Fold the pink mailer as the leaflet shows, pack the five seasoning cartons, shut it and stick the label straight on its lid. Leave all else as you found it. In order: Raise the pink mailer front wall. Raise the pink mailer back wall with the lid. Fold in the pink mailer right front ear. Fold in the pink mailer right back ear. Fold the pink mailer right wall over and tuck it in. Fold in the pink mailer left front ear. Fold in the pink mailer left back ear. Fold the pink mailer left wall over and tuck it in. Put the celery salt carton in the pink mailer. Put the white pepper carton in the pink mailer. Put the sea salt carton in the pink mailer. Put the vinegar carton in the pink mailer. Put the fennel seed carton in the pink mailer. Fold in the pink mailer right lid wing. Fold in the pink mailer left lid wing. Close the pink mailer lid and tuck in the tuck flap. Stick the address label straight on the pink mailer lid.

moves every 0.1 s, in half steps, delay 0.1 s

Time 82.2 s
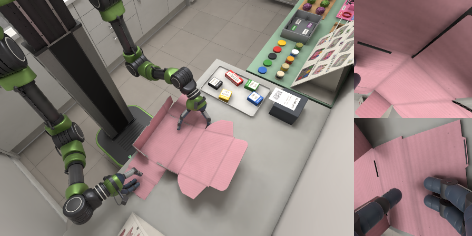C561 R437708296549579537450560438025t500478646i512521647m488520647e361691339 L498710353488575435599502485126t500574645i512427646m488429647e427697445

Rm500533504 Li500503502
Lt500497502
Lt500496502i500504502
R504518506t500497500i500503500m500537502
R504498508t500495500i500505500m500540501 L494522502500500492500
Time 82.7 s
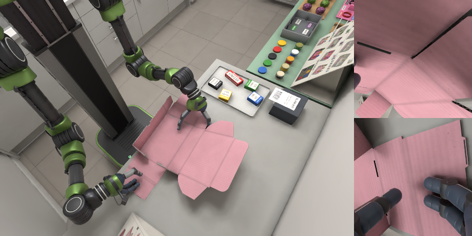C561 R437708296549579537450560438025t500478646i512521647m488520647e361692339 L499710353487575435599504485126t500574645i512427646m488429647e427697444

R508470508500500498500m500541501 L494522502498500490500t500495502i500505502
R522436510488498504500m500539500 L492520502498500486500
R536408510472496510500 L492518504496500484500i500507503
R558396514454494518500m500515498 L490518504496500484500t500496501
R576400520440494524500m500479500 L492518504i500508503
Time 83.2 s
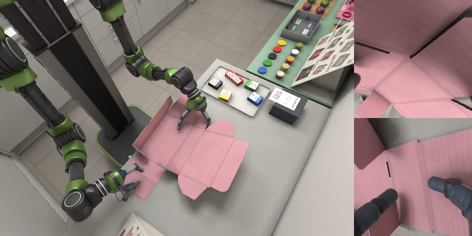C561 R441700298547582532449555434051t500473646i512526647m488556648e364691338 L499710353489574434599502485126t500572646i512426645m488429647e426697445

R596426532434494528500m500469500 L492520502498500486500i500508503
R606460546434494526500m500472499 Li500508503
R594488550446496522500 L494522502i500509503
R574504544460496516500 Lt500499500
R544506528476498508500
